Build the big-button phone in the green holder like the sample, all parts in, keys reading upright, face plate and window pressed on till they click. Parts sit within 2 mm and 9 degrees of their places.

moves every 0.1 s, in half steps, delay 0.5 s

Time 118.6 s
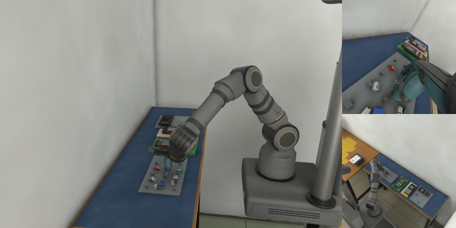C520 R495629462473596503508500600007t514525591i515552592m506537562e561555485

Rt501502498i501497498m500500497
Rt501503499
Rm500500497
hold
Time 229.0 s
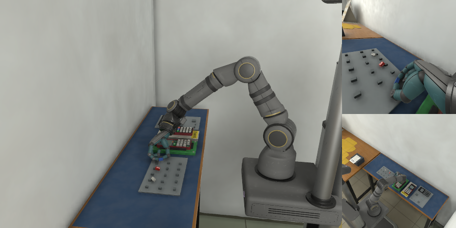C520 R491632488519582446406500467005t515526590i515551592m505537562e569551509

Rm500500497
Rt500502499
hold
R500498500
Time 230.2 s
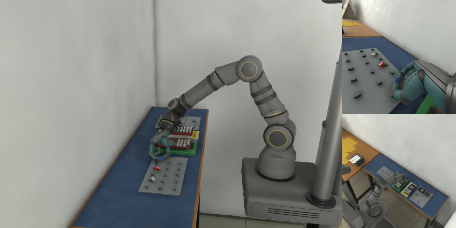C520 R491630488517586452406500467005t515525590i516549592m505537558e570550508

R498498500552500519500
R498500500547500517500
R500502498545500516500
R500504498545500515500
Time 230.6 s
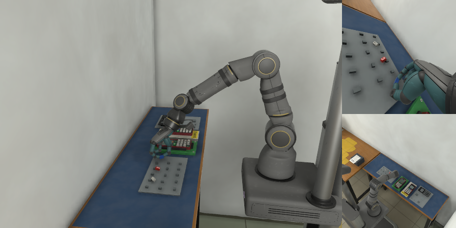C520 R491629489503600493406501467005t515526590i516549592m505537558e580544499

R500504500543500516500
R498504502545500516500
R498506502545500516500
R498508500543500516500
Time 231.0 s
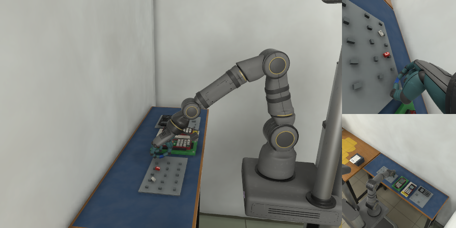C520 R490628489492597524406501467005t515526590i516549592m505537558e585543495

R498508500529500513500
R498508500515500508500
hold
hold
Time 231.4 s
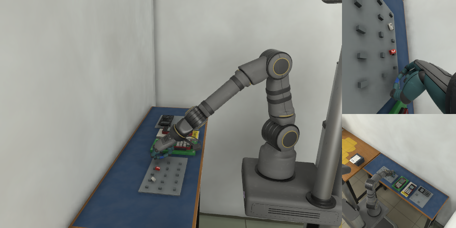C520 R491629490485588544406501467005t515526590i516549592m505537558e586543492

hold
Rt500501500i500498499
Ri500499500
Rt500499500i500501500
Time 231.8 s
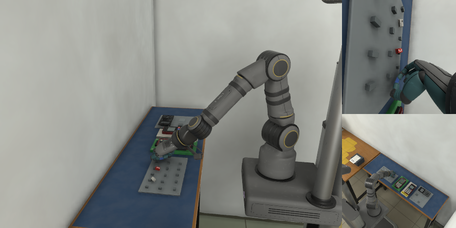C520 R490630490479577560405500467005t515526590i516549592m505537558e583544489

Rt500498500i500502500
Rt500497500i500503500
Rt500497500i500503500
Rt499495500i499508499m500500501
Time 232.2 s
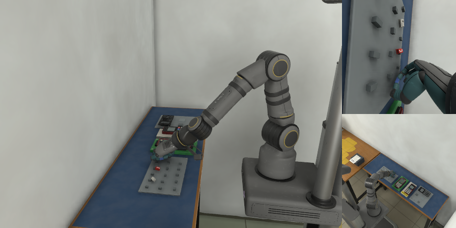C520 R490630490479577561405500467005t515525590i516549592m505537558e583544489

Rt499497500i499506499m500500503
Rt500499500m500500504
Rt500501500
Rm500500502
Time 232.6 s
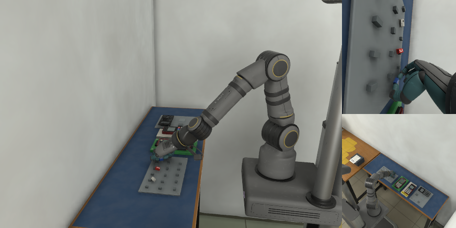C520 R490630490479577561405500467007t515524590i516551592m505537558e583544489

hold
hold
hold
hold
